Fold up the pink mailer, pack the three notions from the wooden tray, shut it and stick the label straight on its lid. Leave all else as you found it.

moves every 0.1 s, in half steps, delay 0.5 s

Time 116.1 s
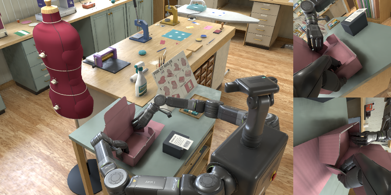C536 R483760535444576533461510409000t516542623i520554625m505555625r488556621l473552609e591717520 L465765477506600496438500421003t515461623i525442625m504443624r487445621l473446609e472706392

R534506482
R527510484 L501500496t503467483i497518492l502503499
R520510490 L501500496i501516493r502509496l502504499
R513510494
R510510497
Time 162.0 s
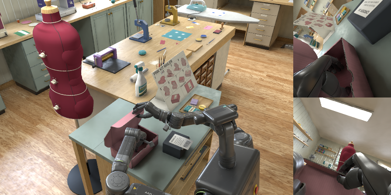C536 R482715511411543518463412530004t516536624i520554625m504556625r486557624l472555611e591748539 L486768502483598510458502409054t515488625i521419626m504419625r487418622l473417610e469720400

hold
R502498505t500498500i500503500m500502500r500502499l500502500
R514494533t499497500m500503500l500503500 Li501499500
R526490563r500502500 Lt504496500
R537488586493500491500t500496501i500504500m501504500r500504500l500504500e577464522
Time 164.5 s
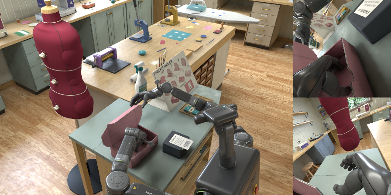C536 R480739557446550432422501563055t515512624i521582626m504581626r487582621l473584610e593738542 L486768502483598510458502409054t515488624i521419626m504419625r487418622l473417610e469720400

R499500502
Li501500500
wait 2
R489500471 Li500501500
R484502445 Lt505492501
R509500446e535500508 Li500501501
R540498459e561496514
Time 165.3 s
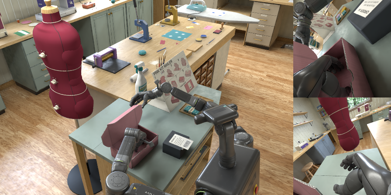C536 R480739558445550433422500563055t515512624i521582626m504581626r487582621l473584610e593738542 L486769502483598510458502409054t515488624i521418625m504419625r487418622l473417610e469720400

R550500461
R543504456
R530508453
R517508453 Lt505492499i501501500
R504506455t502495500
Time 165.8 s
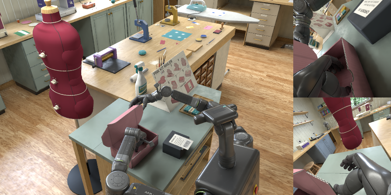C536 R482739547445550433423500563054t515513624i521582626m504581626r487582621l473584610e600738543 L486768502482598509458501409054t515487625i521419625m504419625r487418622l473417610e469720400

R491500454t502496500i500497500m500498499r500497500l499498500
R478494460
R469488468t502500501m500497500l500499500 Lt505491500
R465488474m500500501r500496500l500497500
R463488478t502507500i500497500m500499500r500495500l500494500
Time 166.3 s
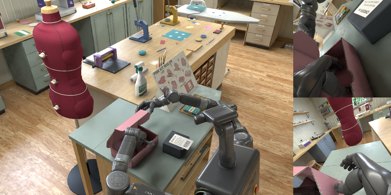C536 R489741536445550433423500563050t514516624i521582626m504581626r487582621l473584610e610739544 L486769502483598510458501409054t515488625i521419625m504419625r487418622l473417610e468720400

R458490476t502514498i500493499m500497499r500495500 Lt505491499
R454494475t502514498i500493499m500496499r500496500l500496500 Lt505490499i500501501
R464498483t501503500i500498500m500499500e468490495
R477498492t501501500i500498500m500497500r500496500l500496500
R490498498t501501500i500498500m500497500r500496500l500496500
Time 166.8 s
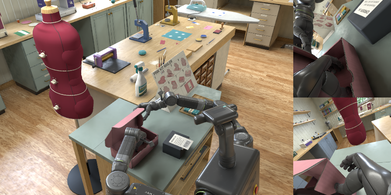C536 R482739529446550433422500563047t514517625i521578626m504579626r487577622l472579610e603738544 L486769502482598510458502409054t515488624i521419625m504419625r487418622l473417610e468720400

R494502498 Lt504492500i501502500
Rt501503500i500498500m500498500r500498500l500498500
R496500501t501504500i500498500m500498500r500498500l500498500
Rm500498500r500498500l500498500 Lt504493500
Rt501504499i500498500m500498500r500498500l500498500
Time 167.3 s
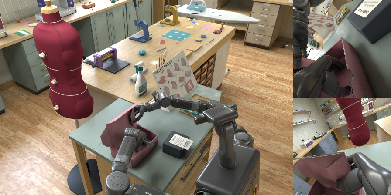C536 R475738525446550433422500563033t514525623i521571625m504574625r487571622l472573610e596736543 L486769502483598510458502409052t515486624i521419626m504419625r487418622l473417610e468720400

R498498499t501506499i500497500m500497500r500498500l500497500 Li501503501
Rt501507499i500497500r500498500
Rt501507499i500496500m500497500r500498500 Lt504493501
Rt501508498i500496499m500497500r500498500l500498500
Rt501508498i500495499m500496500r500497500l500497500
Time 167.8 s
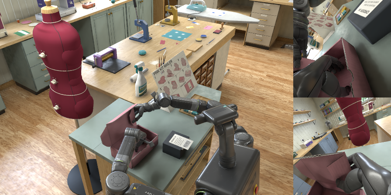C536 R474738525445550433422500563027t515528624i521569625m504571625r487567621l473570610e596736543 L486769502483598510458502409052t515486624i521419625m504419625r487418622l473417610e469720400

Rt501508498 Lt504494500i500502500
Rt501508498i500495499m500497499r500498500l500498500
Rt500508498i500495499m500497499r500498500l500498500 Li500502499
Rt500508497i500494498m500497499r500498500l500498500
R500500500t500508497i500494498r500498500l500498500 Lt504495499
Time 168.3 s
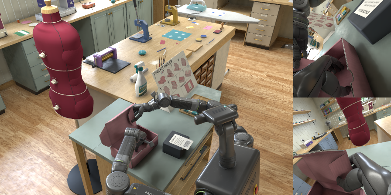C536 R474738525445550433422500563015t516535622i521564624m504566625r487564621l473566610e595736543 L486768502483598510458502409052t515486625i521419626m504419625r487418622l473417610e469720400

Rt501509497i500493498m500497500r500498500l500498500 Li501503500
Rt501509497
Rt501510497i499493498
Rt500508498i499494499r500499500l500499500 Lt503495500
R502500501t500502499i500498499r500500501l500500499
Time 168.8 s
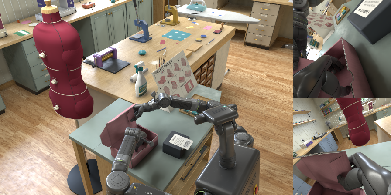C536 R474738525445550433422500563007t516540621i521560624m504562624r487561621l473563610e595736543 L486769502482598509458501409052t515486625i521419625m504419625r487418622l473417610e469719400

Rt500500499i501499500r500501500l500501500
R504500501t500499500i500500499m500501500
R505500504t500501500i500499500r500500499l500500501 Li501503501
Rt500501500i500500499r500501500l500501500
R504500501t500500499i500502500m500503500r500503500l500502500 Lt503495501
R504498501t499490500i500509500m500509500r500510500l500511500 Lt503495501
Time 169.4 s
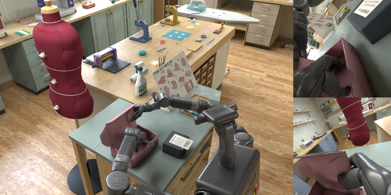C536 R475738525445550433422500563006t516539622i521561624m504560624r487559622l473561609e596736543 L486769502483598510458502409053t515487624i521419625m504419625r487418622l473417610e469720400

R506498502t499493501i500505501m500504501r500506500l500507500
R504500501t499487501i500508501m500507501r500509500l500509499 Lt503496500
R505500504t499489501i500504501r500504500l500504499 Lt503496500
R514496516t499484500i500508500m500509500r500509500l500508500
R523492525t500482500i500510500m500511501r500510500l500510500 Li501502500
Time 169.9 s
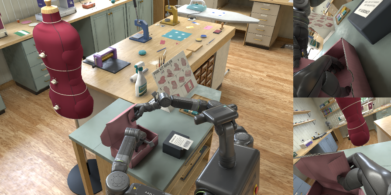C536 R476738526445550433422500563012t516536622i521563624m504562624r487562621l473564610e597737543 L486768502483598510458502409053t515487624i521419626m504419625r487418622l473417610e469720400

R525492526t500484499m500509500
R522496523t500493500m500505500
R518498521t500504501
R520498522t500508501 L498524493
R535498526 L498494495i501501500
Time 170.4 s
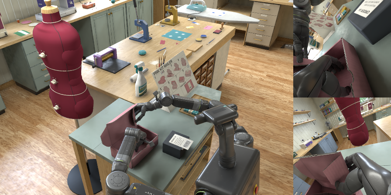C536 R479738528445550433422500563044t515515624i521574625m504574625r487575621l473577609e600737543 L486768502483598510458502409053t515487625i521420626m504419625r487418622l473417610e469720400

R556496522504496499500 L498456493498498499500
R581492493525480501500 L494418481500498500500t500500499e502456484
R600492458547460500500 L487402459501496498500t498504500i499498500m500499500r500499500l500499500
R603498437556450499500 L460416439505484481500t497505500
R591504431558450498500e547484498 L431434426509468463500
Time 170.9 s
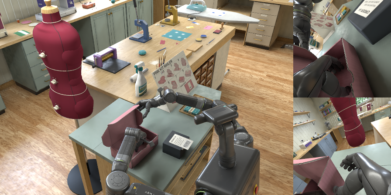C536 R485737535445550433422500563055t515510624i521581625m504581625r487581621l473583609e606738544 L486768502483598509458501409052t516486625i521419625m504419625r487418622l473417610e469719400

R552510410558450498500e510484502 L416452414510460455500e483518400
R512514390558448498500e464488504 L418462404511460453500e488520392
R480516380558448498500e419488507 L424472398511460453500e498528389
R456520386558450498500e387484502 L427484395511460453500e505532391
R426520410558450500500e361480490 L421490401510460455500e512532402
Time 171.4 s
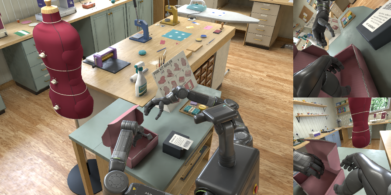C536 R509737529464572441408483536054t515512624i521581625m504581625r487581621l473583609e623735544 L480749493491599510467507406054t516487625i521419625m504418625r487418622l472416610e466713386

R403522438558450500500e349476475 L414490416512460455500e514528426
R391524461558450500500e351472459 L398494459510462455500e504524478
R392528474555454501500 L388496504510462455500e492518529
R420548486533472501500 L392498540510462455500e486514563
R452570491 L404500561510460455500e486512580
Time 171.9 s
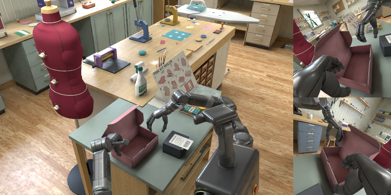C536 R507743502486596477404481479054t515512624i521581625m504581625r487581621l473583609e600730544 L459740467528593524512521403055t515488625i521419625m504418625r487418622l472416610e466720356

R475576493 L435500587509460457500e490508588
R486572491 L465504602510460459500e493508585
R495556492 L485504588509468469500
R501542496 L495504562506480479500
R503532499 L502502530502490490500
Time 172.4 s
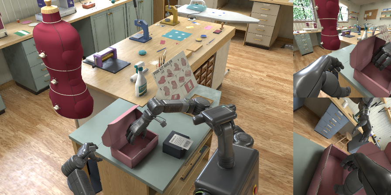C536 R481753495489598515419500441054t515512624i521581625m504581625r487581621l473583609e572728534 L431739465552571548554515418055t515488625i521419625m504418625r487418622l472416610e464725363

R502526501
R504528501t501501500
hold
hold
Rt503502501i501502501
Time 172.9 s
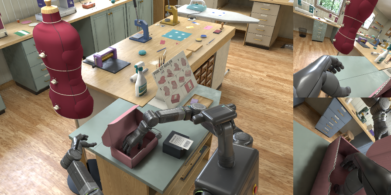C536 R478769493488598515419499441054t515512624i521580625m504581625r487581621l473583609e572736534 L423739486555550567577500436055t515488625i521419625m504418625r487418622l472416610e464726378

Rt503503501
R503528503501500496500
Ri501503501 L501496504
Rt504503500 L501494504
R504528506t504504500
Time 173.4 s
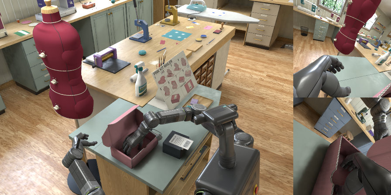C536 R478769493487598515419498441054t513511624i520579625m504581625r487581621l473583609e572736534 L423739487555550567578500437055t515488625i521419625m504418625r487418622l472416610e464726378

Ri501504500
Rt504504500 L502498501
Ri501504500
Ri501504501 L513498505
Rt504504500 L541500517500498500500
L559502513
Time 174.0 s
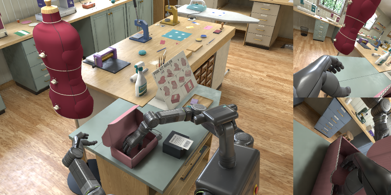C536 R478769493487598515419498441054t514512624i521580625m504581625r487581621l473583609e572736534 L423739487555550567577500437055t515488625i521419625m504418625r487418622l472416610e464726379

Rt504505501 L554498486
L546498466e503486439
L546502466e506484443
L551508476
L552510487
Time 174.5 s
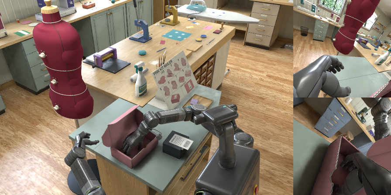C536 R478769493487598515419498441054t515512624i521580625m504581625r487581621l473583609e572736534 L429739489554550567578500437055t515488625i521419625m504418625r487418622l472416610e464725375

L547510498
Rt505504500 L545504512t502505500
L541498523t501503500i500503500m500503500r500503500l500502500
L530492534
Ri500505500 L522488540t502499500i500504500m500504500r500505500l500503500
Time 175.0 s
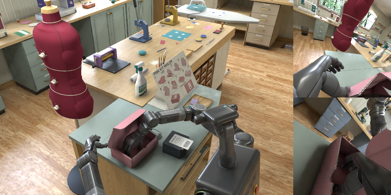C536 R478769493487598515419498441053t515512625i521580625m504581625r487581621l473583609e572736533 L442740482554550568578500438052t514485624i521419625m504418625r487418622l472416610e465722361

Rt505505499 L515488540t502496500i500502500m500501500l500504500
L512490543t502490499i500504499m500502499r500505500l500506500e499478538
L512490549t502483498i500507499m500503499
Ri501505501 L511492546t502491499i500504500m500502500r500503500l500503500
L506496532t501498500m500502500r500503500l500503500
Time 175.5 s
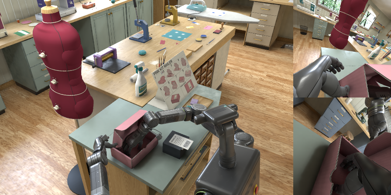C536 R478769493487598515419498441053t515512625i521580625m504581625r487581621l473583609e572736533 L451740486554550568578500437049t514485624i521421626m504421625r487420622l473418610e465719364

L501498515t501500500i500501500m500503500r500505500l500505500
Ri500504501 L499498508t501499500i500502500
Rt505504501
L499500504t501497500i500502500m500501500r500502500l500502500
L499500504m500501500
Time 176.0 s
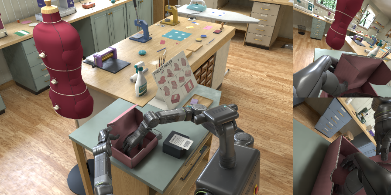C536 R478769493487598515419498441053t515513624i521581625m504581625r487581621l473583609e572736533 L455738497554550567578500437031t515472623i521428625m504424625r487426622l472424610e465715373

Lt501497500i500502500m500502500r500502500
Lt501496499m500502500l500501500
Lt501494499i500503499m500502500r500502500l500502500
Lt501493499i500503499m500502500
Lt501493499i500503499m500502500
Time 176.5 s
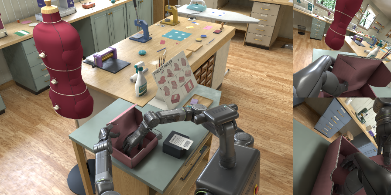C536 R478769493487598515419498441053t515513624i521581626m504581625r487581621l473583609e572736533 L455738499554550567578500437030t515473623i521430625m504427624r487431622l472429610e465715375

Lt501493499i500503500m500503500r500501500l500502500
Lt501492498i500504500m500503500r500502500
Lt501491498i500504500m500503500l500502500
Rt506504500 Lt501491498i500506499m500503500r500503500l500502500
Lt501492497i500506498m500504499l500503500
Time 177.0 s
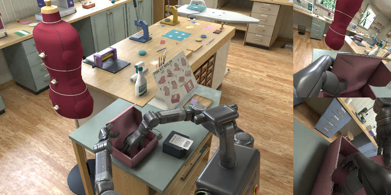C536 R478769493487598515419498441053t515513625i521581626m504581625r487581621l473583609e572736533 L455738499554550568578500437022t515469623i521433624m504430624r487434622l472431610e465715375

Ri500504500 Lt501492497i500507498m500504499r500503500l500503500
Lt500492497i500507498m500504499
Lt500492498r500502500l500502500
R502528501 Lt500491497
Li499507498m500501500r500502500l500502500
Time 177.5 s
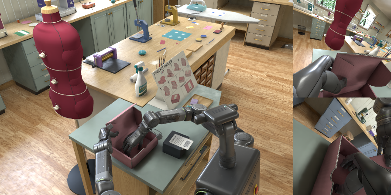C536 R478769493487598515419498441053t515513624i521581626m504581625r487581621l473583609e572736533 L455738499554550568578500437010t516461622i521438624m504435624r487436622l472434610e465715375

Rt506503500 Lt501490497i499508498
L498500499m500501500
Ri500503501 L498502499m500502500r500501500
Lt501489496i500509497m500503500r500502500l501501500
L498502499i500510497
Lt500489496l500502500
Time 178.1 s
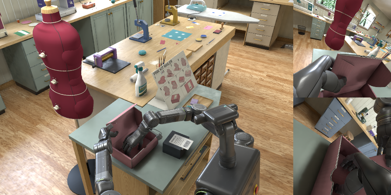C536 R478769493487598515419498441053t515513624i521581625m504581625r487581621l473583609e572736533 L455738499554550568578500437005t516460622i520439624m504440624r487441622l472439610e465715375

hold
Lt500493498i500505499
L499502497t500499500i500501500m500500499l500499500
L498502495t500501500i500499500m500499500r500499500l501498500
Ri500504500 L498502495i500499499m500498500r500498500l501497500
L498500495t499499499i500500499m500500501r500499500l500499500
L498498495t500499499m500499500r500499500l500499500
L498498495t500503499i500496500m500496500r500496500l500496500
Rt507503500 L498498495t499514501i500487501m500489500r500485500l500488500
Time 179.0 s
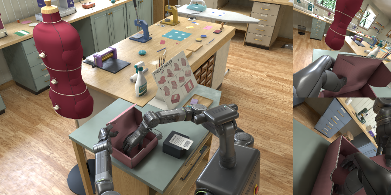C536 R478769493487598515420498441053t515513624i521581626m504581625r487581621l473583609e572736533 L455738499554550568578500437007t517461623i521439625m504440624r487442622l472440610e465716374

L498498495t499510501i500493501m500495501r500491500l500492500
L499500496t498515501i500492501m500492501r500490500l500491500
L495498490t499511500i500497500m500496500r500497499
Rt507504501 L482494479t499515500i500492500m500491500r500492499l500491499
L475494470t500515500i500492500m500491500r500491500l500491499
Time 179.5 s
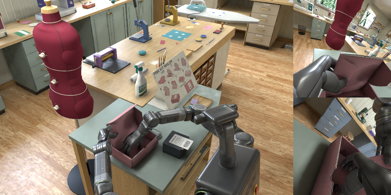C536 R478769493487598515420498441053t515513624i521581625m504581625r487581621l473583609e572736533 L454738497554550568578500437019t516468623i521433625m504435624r487435622l473434610e465716373

L479496469t500512499i500495500
L482498472t501501500
L482498479t501494501
L481500470
L483498452t500495500
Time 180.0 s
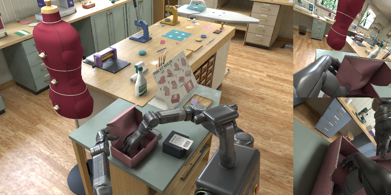C536 R478769493487598515420499441053t515513625i521581625m504581625r487581621l473583609e571736533 L451737493554550568578500438053t514490624i521421625m504423625r487422621l473420609e464718369

L489496449e505504457
L495496473t500499500e504496478
hold
Ri501504501
Rt507503500
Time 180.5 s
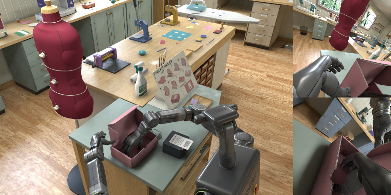C536 R478769493487598515419499441053t515513625i521581625m504581625r487581621l473583609e571735533 L446737484554550568578500438054t515488624i521419625m504419625r487418622l473417609e465721362

hold
R504524501t507503499 L498500499499502502500t500502500i500498500m500498500r500498500l500498500
R504496501 L486514497490510511500t500508500i500492500m500492500r500492500l500495501
R507458505 L475532493479522522500t500510500i500490500m500490500r500491500l500493500
R516420510500500500500t499500500i500502500 L476542491475528529500
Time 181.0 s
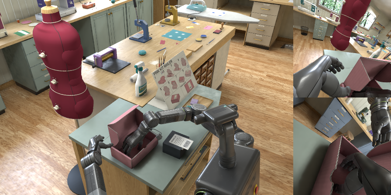C536 R478769493487598515419498441053t515513625i521581626m504581625r487581621l473583609e571736533 L445737480554550568578500437053t515487624i521419625m504419625r487418622l473417609e465720359

R536404517t495495500m500503500r500504500l500503500 L488544493473528533500l500496499
R574424520500496500500t494490500i499504499m500507500r500507500l500506500e552466527 L509544503473528533500l500497499
R606450524500492500500e580480537 L525542513474526531500
R613474547500492500500e599498538 L526536516479520524500
R603488573498492499500l500501500e604510531 L523526513486514516500
R593496589499490497500r500501500e604514525 L529528513493508508500
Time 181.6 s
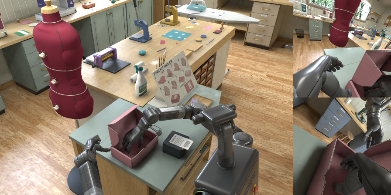C536 R480758495488598515419499441052t520515624i521584626m504581625r487581621l473583609e573729535 L439745478554568550567502425072t515497624i521410625m504410625r487409622l472410609e464722366

R589500594499490497500e598514516 L543536518e499502508
R586502597499492497500i500499500e593512508 L535530515
R585502599500492500500e591508501 L521516507
R586504597500490500500
R584506596501490498500
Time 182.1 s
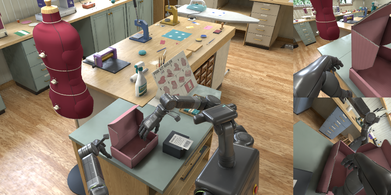C536 R506748508486598514424499436067t515506624i521588625m504588625r487588621l473590609e600728544 L444755480544586526551500414074t515498624i521409625m504409625r487409622l472407608e464720374

R584506598501492498500
R584506598501492498500 L501500498
R584506596501490498500
R583506594501490498500e531496492
R584508596501492498500e521492495
